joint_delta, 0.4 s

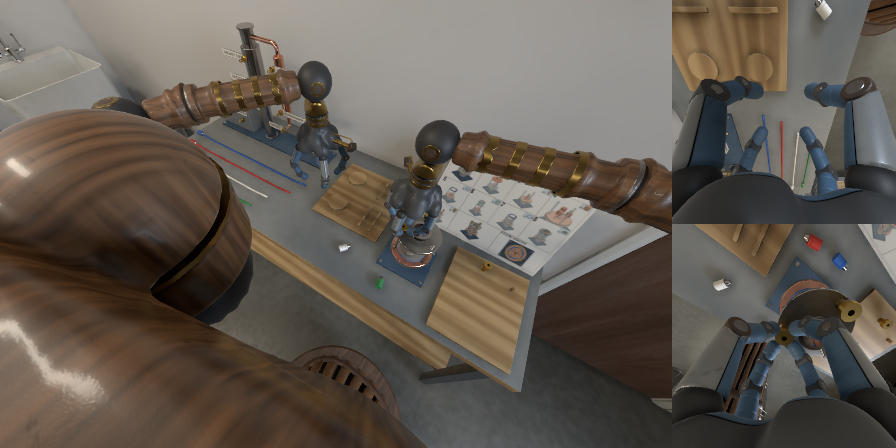R joints 10 91 -96 106 89 -84 -169, 529 135 1026, -1 0 -100, -9 -100 0, 25, tips 0 -22 179, 23 0 179, 0 22 179, -22 0 179. L joints 82 84 -89 121 85 -94 89, 534 449 1048, 0 0 -100, -64 -76 0, 84, tips 0 52 179, 52 0 179, 0 -52 179, -52 0 179. Torso joints 377. Camera 94 48 1610, 45 35 -82, 61 -79 0

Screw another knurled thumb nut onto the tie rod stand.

R502498500503495501789483t500509494i487500492m500487492r513500492 L500500499500499500500501t500500500i500500500m500499500r500500500
